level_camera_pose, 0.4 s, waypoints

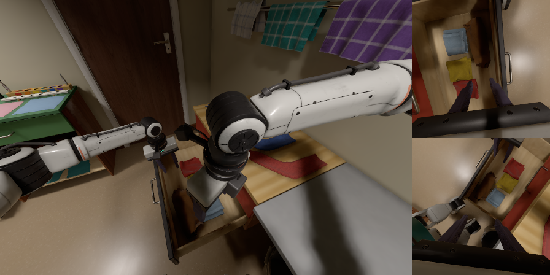R 16 360 153, -7 100 5, 67 1 75, 81. L -171 553 397, 9 99 5, -91 11 -39, 50. Base. Head 0 42. Camera 1196, 0 67 74, 100 0 0
R504590288493600505567501575081 L457638349509599505409511461050 B500500500 E500500

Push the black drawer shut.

R517580290495600503550500586081 L455634348517598507410518461044 E501500
